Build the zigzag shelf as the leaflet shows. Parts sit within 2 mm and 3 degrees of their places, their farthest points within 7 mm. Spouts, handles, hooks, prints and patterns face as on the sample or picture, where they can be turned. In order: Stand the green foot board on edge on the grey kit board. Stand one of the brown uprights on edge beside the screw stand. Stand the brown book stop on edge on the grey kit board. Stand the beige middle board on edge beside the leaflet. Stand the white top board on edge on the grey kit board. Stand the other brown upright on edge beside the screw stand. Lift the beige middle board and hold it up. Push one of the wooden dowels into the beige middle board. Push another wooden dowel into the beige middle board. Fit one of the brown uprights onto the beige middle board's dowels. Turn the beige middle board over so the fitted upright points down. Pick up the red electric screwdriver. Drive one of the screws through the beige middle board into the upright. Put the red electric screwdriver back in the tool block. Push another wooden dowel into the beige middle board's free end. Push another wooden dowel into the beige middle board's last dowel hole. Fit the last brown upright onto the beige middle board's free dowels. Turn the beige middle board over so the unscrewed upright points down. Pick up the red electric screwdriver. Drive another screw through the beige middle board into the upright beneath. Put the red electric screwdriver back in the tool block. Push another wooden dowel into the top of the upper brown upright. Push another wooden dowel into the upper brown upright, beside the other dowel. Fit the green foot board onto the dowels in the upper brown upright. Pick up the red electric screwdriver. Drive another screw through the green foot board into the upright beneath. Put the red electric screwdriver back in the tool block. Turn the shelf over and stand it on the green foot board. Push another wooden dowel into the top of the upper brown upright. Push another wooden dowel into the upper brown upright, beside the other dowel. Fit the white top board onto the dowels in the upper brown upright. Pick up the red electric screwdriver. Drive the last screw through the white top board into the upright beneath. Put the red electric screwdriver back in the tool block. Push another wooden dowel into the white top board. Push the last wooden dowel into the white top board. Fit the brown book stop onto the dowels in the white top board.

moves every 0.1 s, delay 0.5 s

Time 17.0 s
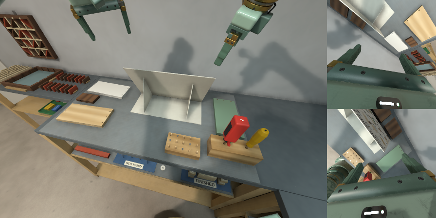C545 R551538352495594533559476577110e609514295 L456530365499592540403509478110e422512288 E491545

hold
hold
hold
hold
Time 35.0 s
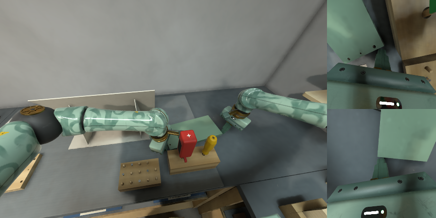C545 R576630337484599495438494579000e625554283 L505630313516599505464511407000e427558293 E491545

R496497498 L503496501
R496493498 L503492501
R495486499 L503485501
R495480499 L503479501
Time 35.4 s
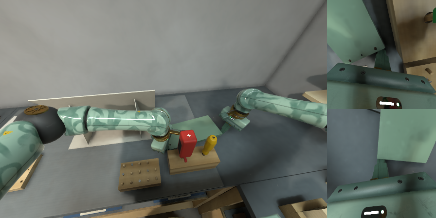C545 R576630337485599495439495579000e625554283 L505630313515599505464510407000e428558293 E491545

R495475499 L503474500
R495472499 L504470500
R495470499 L504469500
R495470498 L504469500
R495471498 L504470500
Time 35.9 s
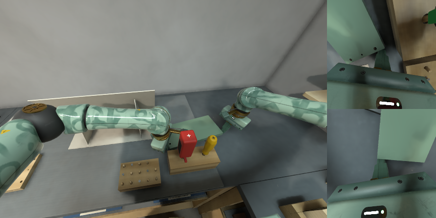C545 R576626337485599495439495579000e626552282 L505627313515599505464510407000e428554294 E491545

R495472499 L503471501
R493476502 L502475504
R492480507 L501479508
R490484513499498502500 L500483512500498498500
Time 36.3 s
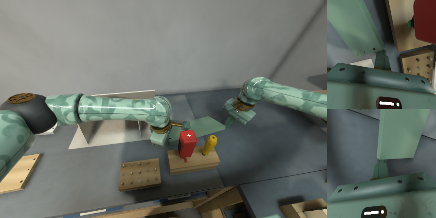C545 R576615337486599496439495579000e627548282 L505615314515599505464510407000e427547295 E491545

R488487518499496502500 L500487513500497498500
R487490522500494502500 L501489510501495498500
R486492523500492502500 L502491507501493498500
R487496521500491502500 L503496504501492498500
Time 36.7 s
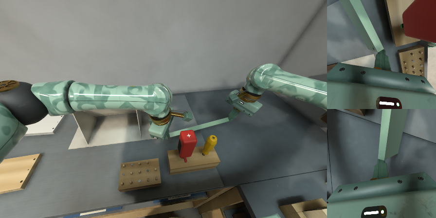C545 R575604339486599495439495579000e626546283 L504604315514599505464510407000e426540295 E491545

R488501518500492502500 L504501502501492498500
R490505512500494502500 L505504501501494498500
R492506506 L504506500501497498500
R494506502 L504506500
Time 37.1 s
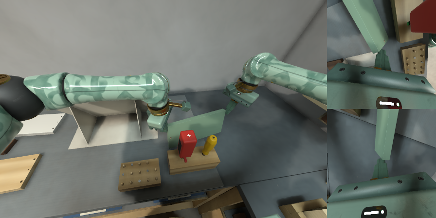C545 R572601347486599494434495575000e620545291 L503601319514599506469510405000e426538295 E491545

R494505499499499502500 L503504500
R495503498 L503502500
R495504498 L503503500
R495504498
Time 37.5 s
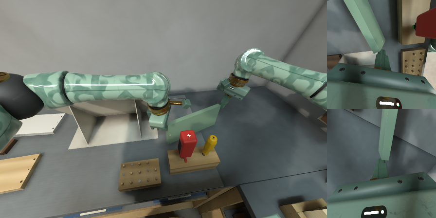C545 R570602354487599493427495568000e615547295 L503602320514599507478510403000e427538295 E491545

L503503501500500499500
hold
hold
R496504496 L504503499
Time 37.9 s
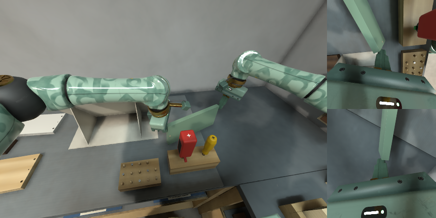C545 R570604355487599493427495568000e614548296 L503604320514599508479511403000e427539295 E491545

R497504494 L505503496
R498504492 L506503495
R498503493 L506503496
R497503495e503497497 L505502498
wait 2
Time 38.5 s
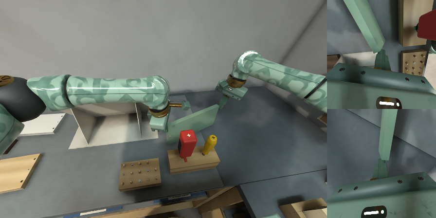C545 R570604355486599493427495568000e615548296 L504604320514599508479511403000e427539295 E491545

L503502501
hold
hold
hold
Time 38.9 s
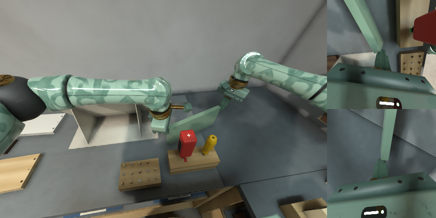C545 R571604353486599493427495568000e616547295 L505604318514599508479511403000e427539295 E491545

L502502501
R497503499 L501502500
R499502500 L499502499
R502502501 L498501498
R505498502 L495497497
R507492503500500501500 L493492496
R507486503 L492486495
R507484502 L493485495
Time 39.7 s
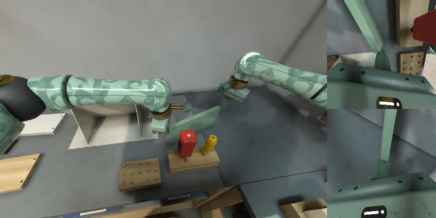C545 R571604353486599492427495568000e616547295 L504604318515599508479511403000e426539295 E491545

R505486502 L495487497
R503490501 L497490498
R501495501 L498494499
R501498500 L499498499
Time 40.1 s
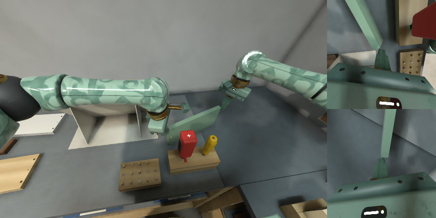C545 R573602354485599492427494568000e616546294 L502602316515599508479511403000e423537294 E491545

hold
hold
hold
hold
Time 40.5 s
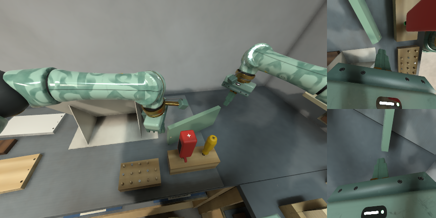C545 R575597355485599492427494568000e617544294 L500597316515599508479511403000e422534293 E491545

L500499499
R500499500
Re501504501 Le500498502
R500498499e503507501 L500499499e499500503
Re504510501 Le499504504
Re503510502 Le498505504
Re503512503 Le499506504
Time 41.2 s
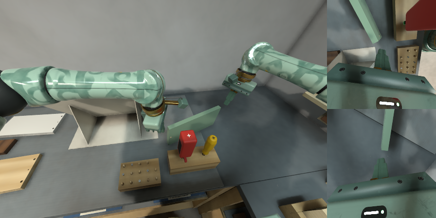C545 R575597355485599492427494568000e617544294 L500597315515599508479511403000e422534293 E491545

R499499499e503512503 Le499506505
R499500499e503512503 Le499506505
R500500499e502512503 Le499507504
Re502511503 L500499499e499506504
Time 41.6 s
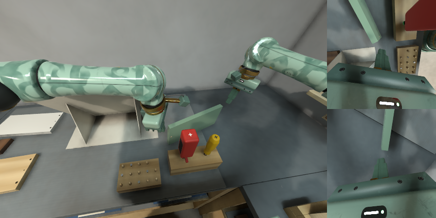C545 R575590352485599492427494568000e618541292 L501590312515599508479511403000e421529292 E491545

R500500499e501509503 Le499505503
Re501508503 L500501499e500505503
R499500500
L500501499
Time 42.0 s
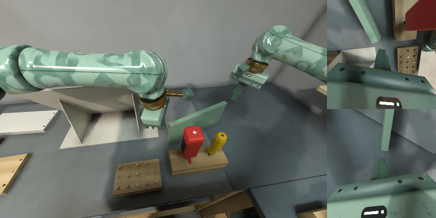C545 R576582348485599492427494568000e620539290 L501582309515599508479511403000e421523290 E491545

hold
hold
hold
hold
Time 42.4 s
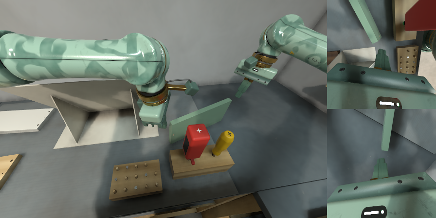C545 R576577346485599492427494568000e621536288 L502577306515599508479511403000e422520288 E491545

R498499506499504499500 L495500499499496500500
R496499514498509499500 L489500498499492500500
R492499525497515498500 L481500497498486500500
R488499534496521497500 L474500495496480500500
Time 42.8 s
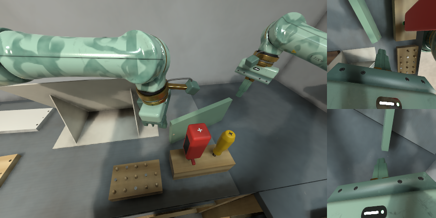C545 R576577346485599492427494568000e621536288 L502577306515599508479511403000e422520288 E491545

R482498542496526496500 L468500494495475500500
R477499545496529496510 L465500494495473500500
R470499544497530498509 L464500493495472500500
R463499540499529500516 L464499493495472500500
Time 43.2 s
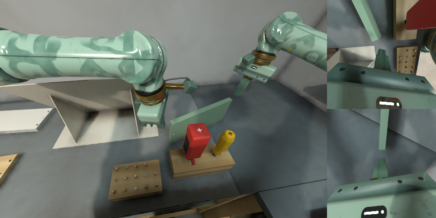C545 R575577350485598491433497574000e616535293 L499577306514599508487510401000e418518287 E491545

R455500532501527502500 L464500493496472501500
R449503525503525504509 L463500493496471501500
R445507517506523508500 L463500493496471501500
R444510512509521511500 L464500493496472501500
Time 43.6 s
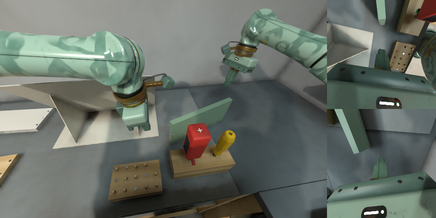C545 R567577367486599489466505594010e596532306 L485577303512599506524503403000e407514280 E491545

R447514509511520515500e517512497 L465500493496472501500
R451517509512520518500e521515495 L464499494496472502500
R460520512511520520500 L463500494497472502500
R468521516510520521500 L464500493497472502500
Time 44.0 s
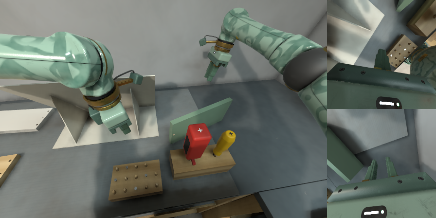C545 R544579380478597499507503600025e581532312 L468577300508600505566498425000e396510271 E491545

R475522518508520520500 L464500493498471502500
R480521518505518518500 L465499494498472502500
R479518514503513514500 L467500494498474502500
R475515509502509510500 L471500495498477502500
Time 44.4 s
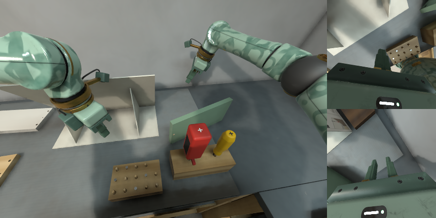C545 R526584383462590520532493594025e587538310 L454577298505600503588496453000e387508260 E491545

R471510502 L478500496499483501500
R468506497500502501500 L486499497499489501500
R466502495500500499500 L493499498
R465500495500500499500e475494506 L498500500500499501500
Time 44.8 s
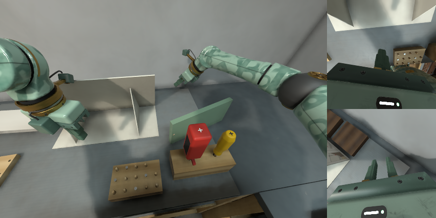C545 R516593391448576539558497582025e586547310 L439577295502600501600498493000e380509250 E491545

R466500495499500499500 L500500500
R466499495499500499500 L501500499500500500500
R468499495
R472499495500500499500
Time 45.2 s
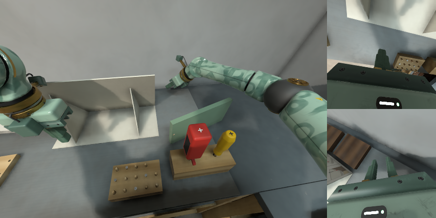C545 R501598391446572543562500578025e578549312 L431577293500600500599500516000e377509245 E491545

R480499497 L500499500
R487499498500500499500
hold
hold
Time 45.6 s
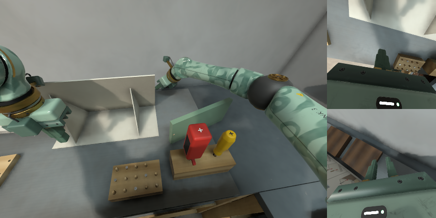C545 R488598389447573542562500578025e567548314 L431577293500600500599500517000e377509245 E491545

hold
hold
hold
hold
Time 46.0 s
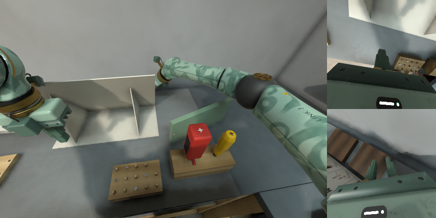C545 R480598388448574542562500578025e561547314 L431577294500600500599500516000e377509245 E491545

hold
R500507498
R500514497
R500516497499500500500
R500513498
R500510499
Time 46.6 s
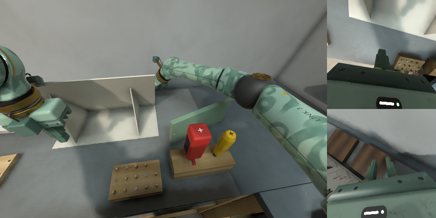C545 R480598388448574542562500578025e561547314 L431577294500600500599500516000e377509245 E491545

R500508499
R500506499
R501506499
hold
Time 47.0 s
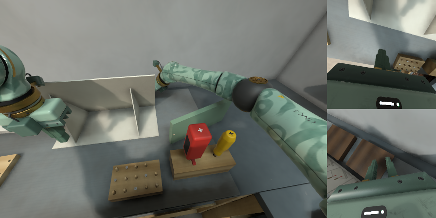C545 R480604387448575541562501578025e561551314 L431577294500600500599500516000e377509245 E491545

L500500500
hold
hold
R504507500
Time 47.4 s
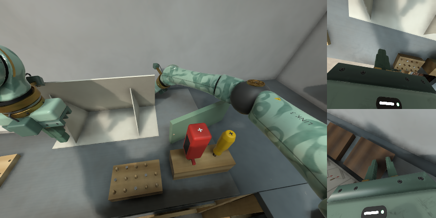C545 R480605387447574542562500578025e560552314 L431577294500600500599500516000e377509245 E491545

R508507501
R517507502
R524507503499501499500e516499500
R528507504
R530506504499500500500
R532506504500500500500
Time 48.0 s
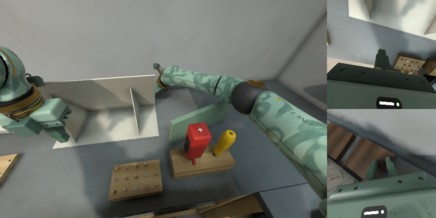C545 R481605387447574542562500578025e562552314 L431577294500600500599500516000e378509245 E491545

R532506505
R532506505
R531506505499500500500
R531506504
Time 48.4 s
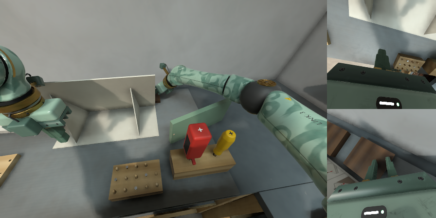C545 R491605389446573542562501578025e570552313 L431577294500600500599500516000e378509245 E491545

R531506504
R529506501500501499500
R526506496499501499500e520498494
R521507489496500495500
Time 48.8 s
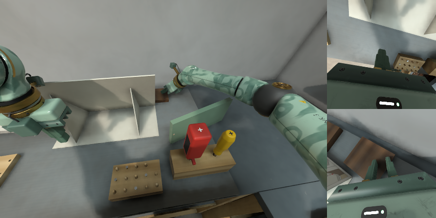C545 R503605391445572543562500578025e579554312 L431577294500600500599500516000e378509245 E491545

R516508482492500491500
R511508476490500488500
R508508471488500487500
R507509470485500483500
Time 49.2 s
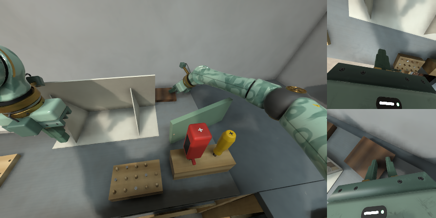C545 R514605391445571544563500578025e587554309 L431577294500600500599500516000e377509245 E491545

R507510470482500479500
R506509472483500480500
R506509475487500485500
R505508480493500492500
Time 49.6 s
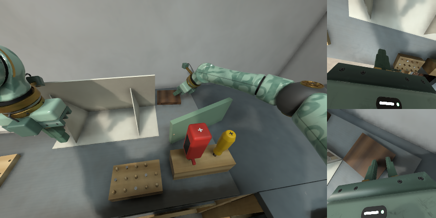C545 R518605382458584534563500578026e590548309 L431577294500600500599500516000e377509245 E491545

R504508485
R503508491498499499500
R501508496498499499500
hold
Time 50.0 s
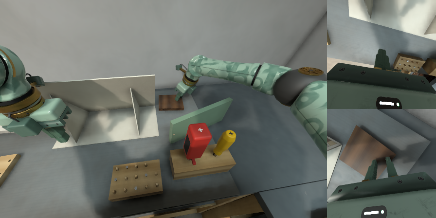C545 R521606373478596518563500578025e583541312 L431577294500600500599500516000e378509245 E491545

hold
R501508497499498499500e499500500
R502508497499497499500
R502508497499497500500
